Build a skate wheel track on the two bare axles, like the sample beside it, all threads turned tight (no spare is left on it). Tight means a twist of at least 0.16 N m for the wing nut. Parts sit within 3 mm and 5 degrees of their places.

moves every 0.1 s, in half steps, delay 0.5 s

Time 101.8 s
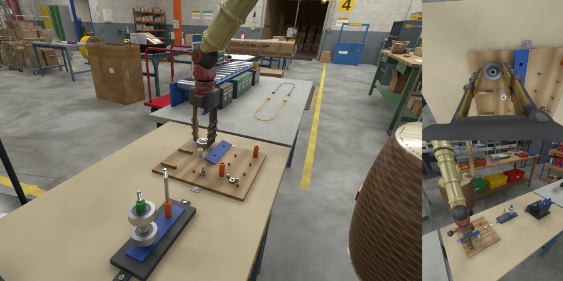C526 R497587434500600501590500457047e557441391

R500404477
R491414450498500499500
R487436421
R482452401
R484460396
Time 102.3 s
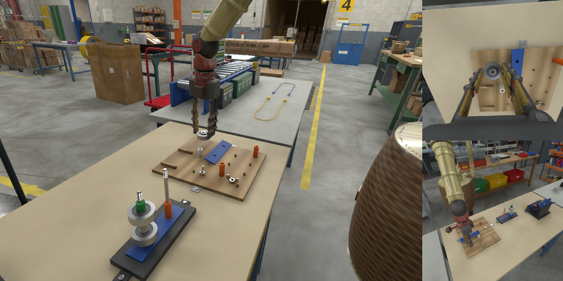C526 R497577434500600501590501457047e559436389

R484462396
R484464396
R484462396
R484462396
R482462395
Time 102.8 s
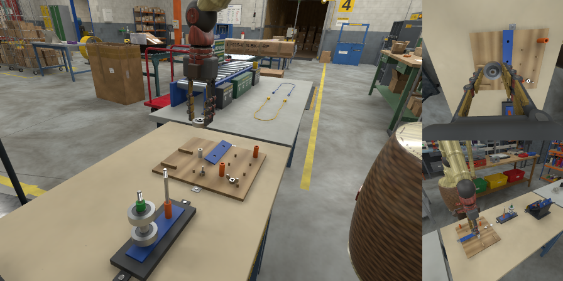C526 R494560417500600501590500457047e563423378

R482464395
R485464394
R484464396
R483468393
R483476393
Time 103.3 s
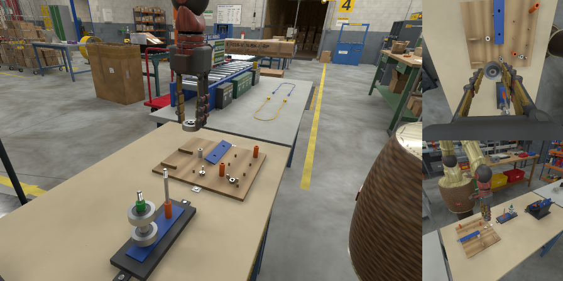C526 R489552391500600501590500457047e565415363

R483484398
R485496408
R490516433498500501500
R495532459
R499534483
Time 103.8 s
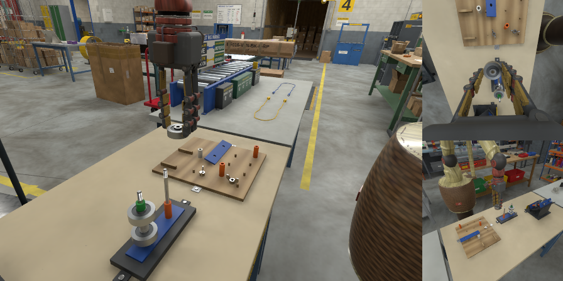C526 R484544364500600501590500457047e567410350

R501526496
R504514501
hold
hold
R502494499
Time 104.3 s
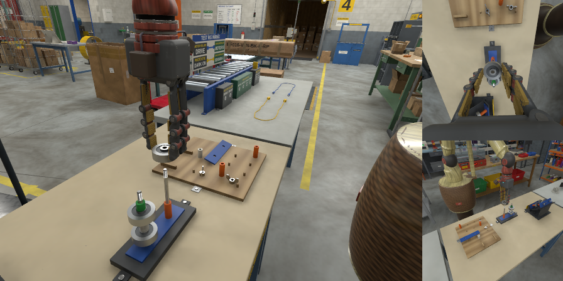C526 R481548346500600500590500457047e564412341

hold
hold
R502500501
R502504501
R504506501
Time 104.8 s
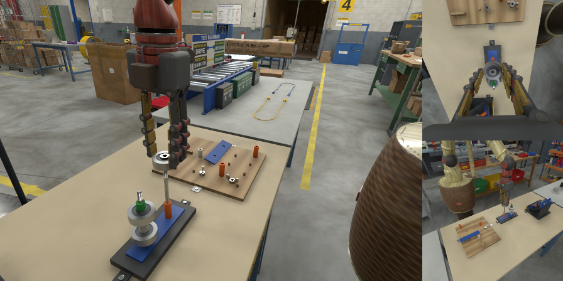C526 R481551346500600500590500457047e562413341

R504504501
R504504499
R502506499
R502506499
R502506501
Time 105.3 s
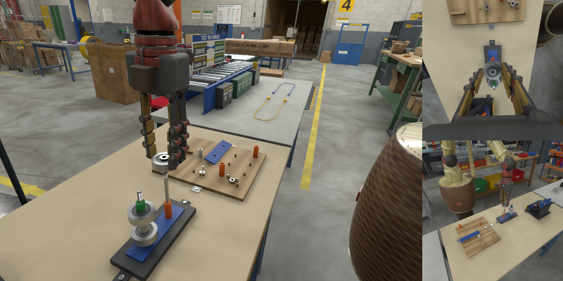C526 R481552346500600500590500457047e562414341

hold
hold
hold
R504504499
R504514499
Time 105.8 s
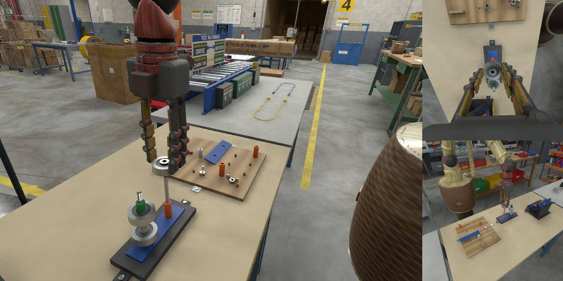C526 R481554346500600500590500457047e561415341

R502534501
R500548500
R502562501
R502564501
R502552501
R502536501
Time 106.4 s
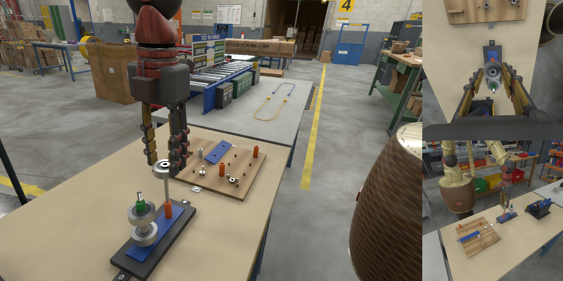C526 R481556346500600500590500457047e560416341

R502518501
R502510501499500502513
R502502501
hold
hold
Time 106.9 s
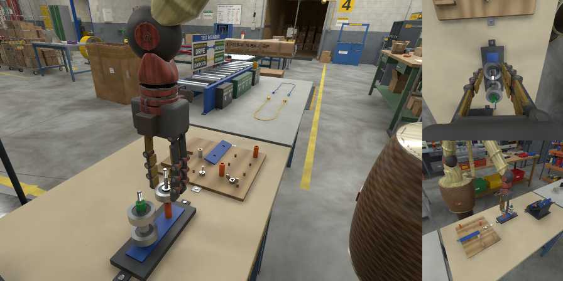C526 R481571346500600500590500457047e553424342

hold
hold
hold
hold
hold
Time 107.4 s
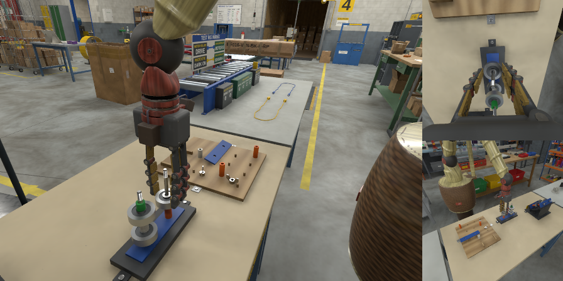C526 R480575346500600500590500457050e551426342

R502484501
R504470501
R504442499
R506422500
R506402502
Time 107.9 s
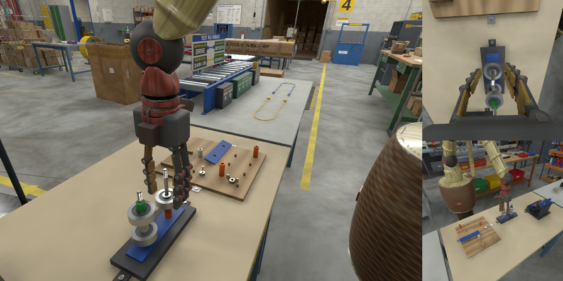C526 R481575346499600500590500457060e551426342

R512400510501500498467
R524422526
R541454545
R560486567
R571502580
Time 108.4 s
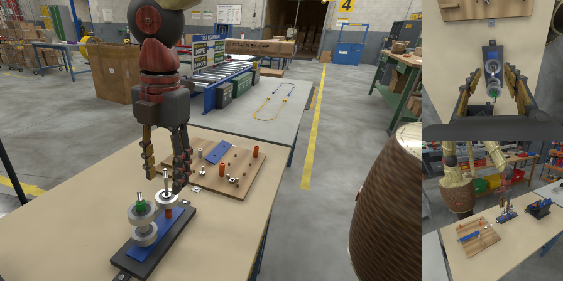C526 R481563346499600500590501457060e556420342

R579516587
R579520587
R577524586
R576526584
R578528585
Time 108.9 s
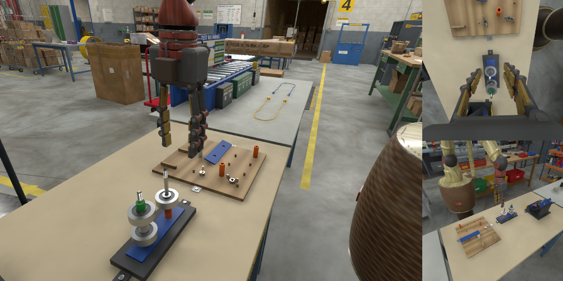C526 R490550356500600500590500457054e567410345

R578528585
R577528587
R575526586
R577528587
R578528585
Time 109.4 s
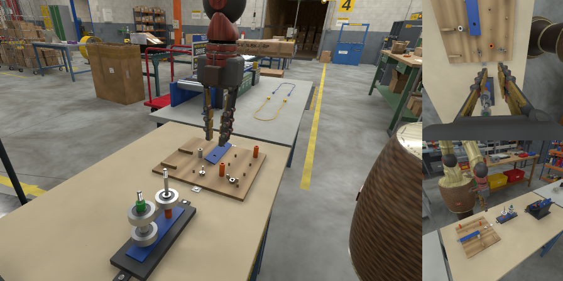C526 R509556378499600499590500457027e575408355

R576528584
R571530579
R557538562
R540546543
R521542523
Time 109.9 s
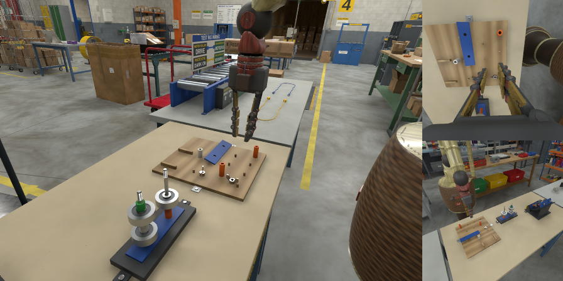C526 R527564400499600499590500457027e581409367

R508532509
R502514501
hold
R502496501502500501500
hold
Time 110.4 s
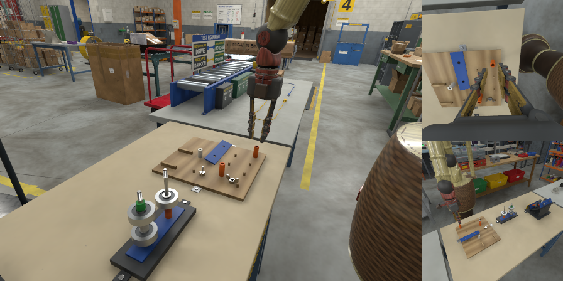C526 R541574415500600499590500457027e583414379

hold
hold
hold
hold
hold
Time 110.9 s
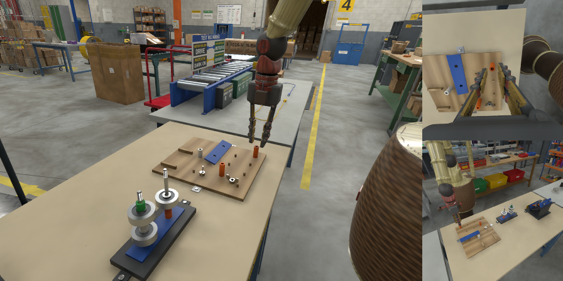C526 R542577416500600500590500457027e582417381

hold
R502506499
R502516499
R502532499
R502540501
R504536499
R504522501502500501482
R504508499
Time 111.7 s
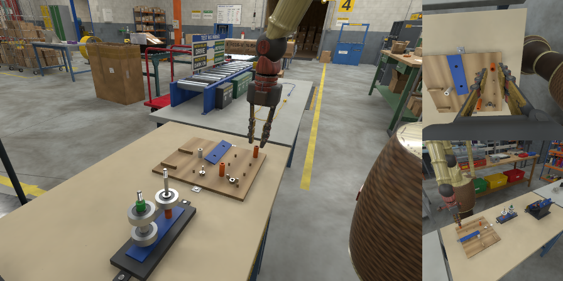C526 R541578416500600500590500457027e581417381

R502502499
hold
hold
hold
hold
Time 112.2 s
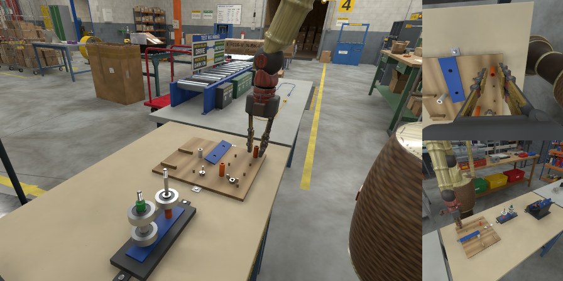C526 R542587416500600500590500456027e577423384

hold
R504496499499500502494
hold
hold
R502498501
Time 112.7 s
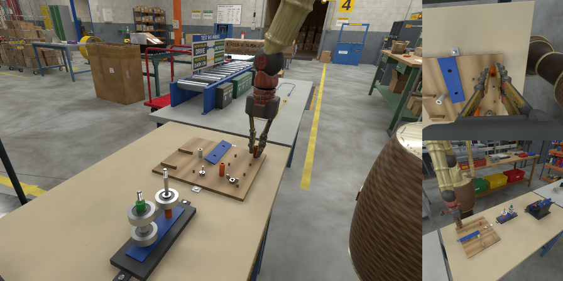C526 R541587416500600501590500457014e577424384

R502496501
R502486501
R502474499
R502452499
R502432499
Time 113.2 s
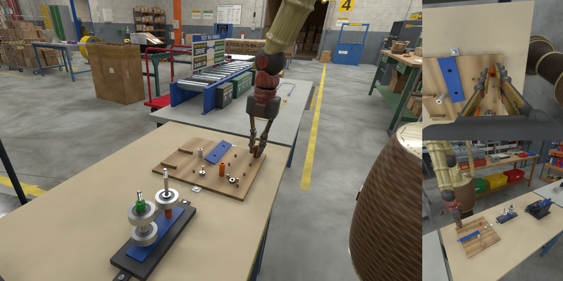C526 R542587416499600500590501456014e578423384

R496412493
R487406480499500498500
R466418457
R446438435
R433456421
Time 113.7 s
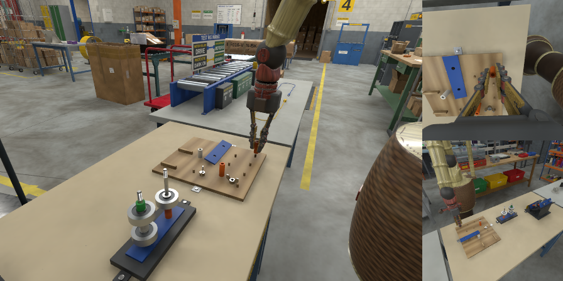C526 R541580416499600501590501457013e580420383

R428464417
R429466415
R430464416
R430464416
R431466414
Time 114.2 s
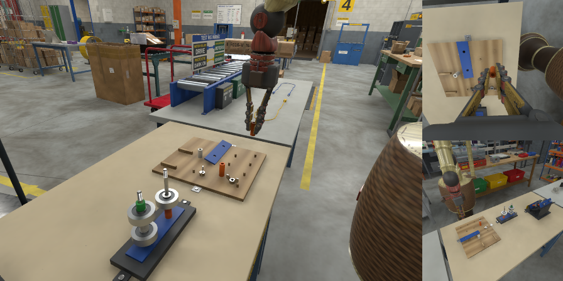C526 R533562406500600501590500456013e585409371

R429466415
R429466415
R429464415
R431466414
R431470414
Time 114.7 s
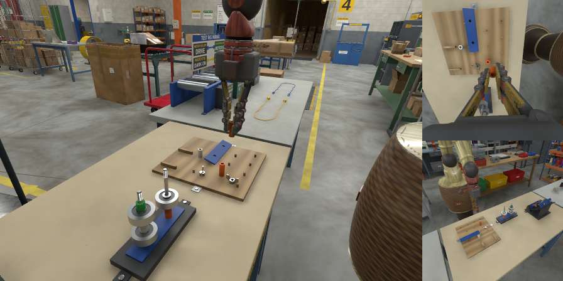C526 R515553385501600501590500456013e581406359

R429474415497500503500
R433482421
R441492429
R458514449
R476534468
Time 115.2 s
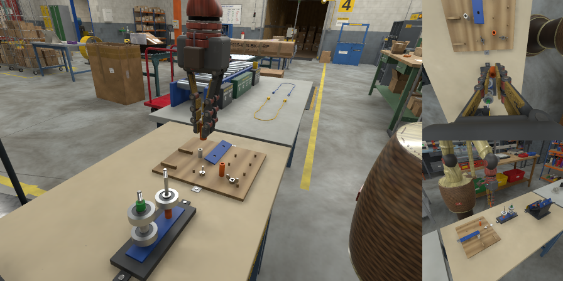C526 R497545364501600501590500456013e575406349

R491538487
R499528498
R504514501
R504502499
hold
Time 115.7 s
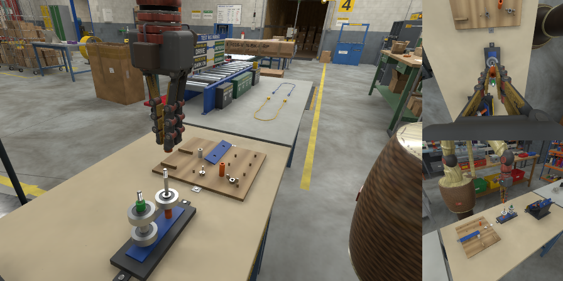C526 R482545347500600500590500457013e566410342

hold
R502502501
R502506501
R502506501
R502502501
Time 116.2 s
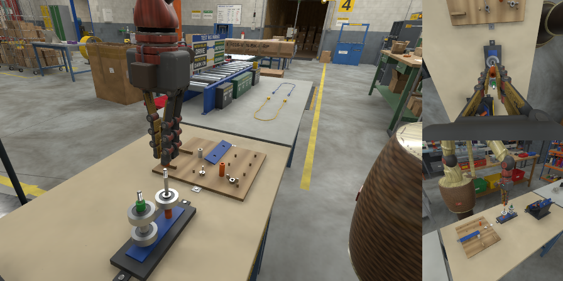C526 R481550346500600500590500456013e563413341

R504504499
R504506499
R504506499
R502506501
hold
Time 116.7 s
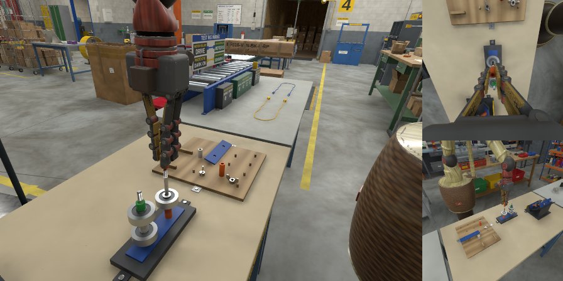C526 R480552346500600500590500457013e562414341

hold
hold
R504504501
R504518501
R504538501
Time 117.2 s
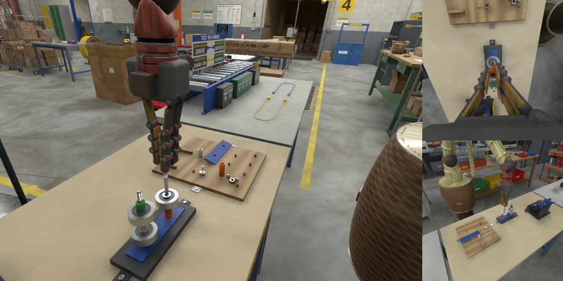C526 R480554346500600500590500457013e561415341

R502554501
R502554501
R502544501
R502524501
R502512501500500500513
R502502501500500500500
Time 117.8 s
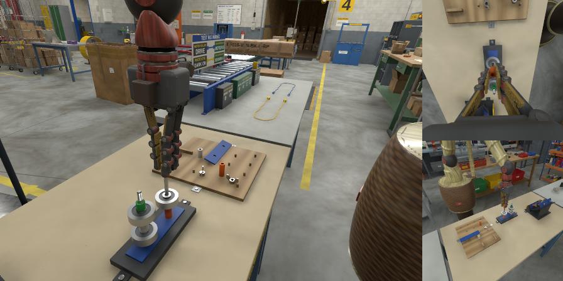C526 R480558346500600500590500456013e559417341

hold
hold
hold
R504496499
hold
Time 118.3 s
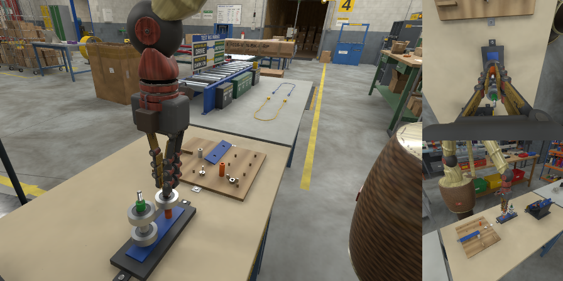C526 R480569346500600500590500456013e554423342

hold
hold
R504486501
R504472501
R502446499
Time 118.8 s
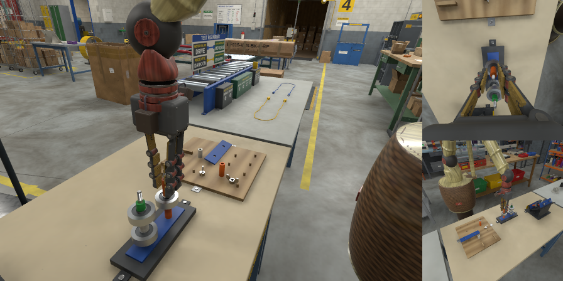C526 R480569346500600500590500456027e554423342

R504428501500500500524
R507416510
R514424525
R524450548
R532478571
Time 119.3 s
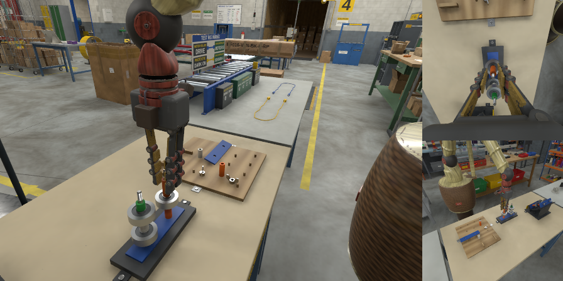C526 R481566346500600500590500457027e555422342

R541502591
R542514599
R544522600
R547526599
R547528599
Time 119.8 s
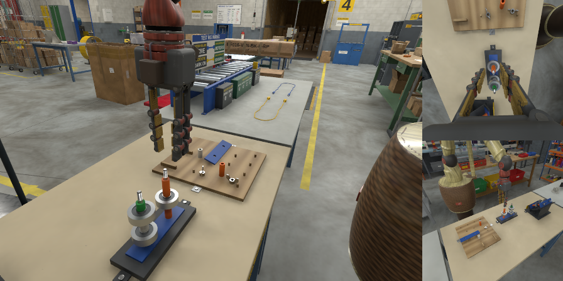C526 R483550352500600500590500457043e564413343

R544530600
R542532599
R544532600
R544530600
R545530598
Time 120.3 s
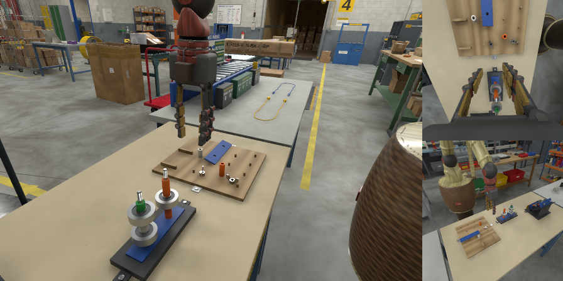C526 R494555377500600499590500457051e567413355

R543530596
R541530591
R534538572504502501500
R522548548
R512556522
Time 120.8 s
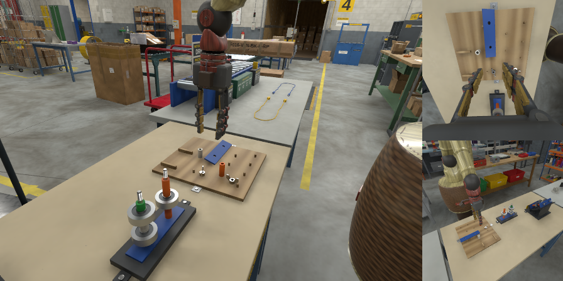C526 R504564403500600499590500457051e568417368

R504556507
R504546501
R504530499
R502512501
R502502501500500500500
